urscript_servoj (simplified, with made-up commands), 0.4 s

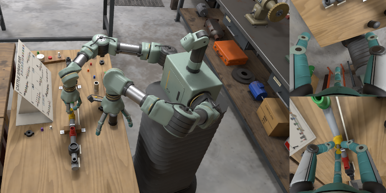R joints 95 29 -97 76 -118 105 74, 590 -182 995, 0 0 -100, -51 86 0, 20, tips 0 -17 146, 15 9 146, -16 10 146. L joints 127 27 -105 91 -95 113 -67, 480 128 1213, 0 0 -100, 0 -100 0, 142, tips 0 82 147, 71 -41 147, -71 -41 147. Torso joints 399. Base. Camera 768 856 2154, -36 -61 -70, -91 39 13
right: servoj([1.6582, 0.4989, -1.6938, 1.3314, -2.0542, 1.8244, 1.2871])
right: rq_move(219)
right: set_thumb([0.000, -0.017, 0.146])
right: set_index([0.015, 0.009, 0.146])
right: set_middle([-0.016, 0.010, 0.146])
left: servoj([2.2213, 0.4686, -1.8345, 1.5851, -1.6522, 1.9789, -1.1679])
left: rq_move(0)
left: set_thumb([0.000, 0.082, 0.147])
left: set_index([0.071, -0.041, 0.147])
left: set_middle([-0.071, -0.041, 0.147])
set_torso([0.399])
set_base([0.000, 0.000, 0.0000])

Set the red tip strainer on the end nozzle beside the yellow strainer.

right: servoj([1.7057, 0.5467, -1.6928, 1.4088, -2.0449, 1.8633, 1.2967])
right: rq_move(207)
right: set_thumb([0.000, -0.022, 0.147])
right: set_index([0.018, 0.011, 0.147])
right: set_middle([-0.019, 0.010, 0.147])
left: servoj([2.2215, 0.4686, -1.8342, 1.5858, -1.6521, 1.9788, -1.1669])
set_base([0.000, 0.000, 0.0002])
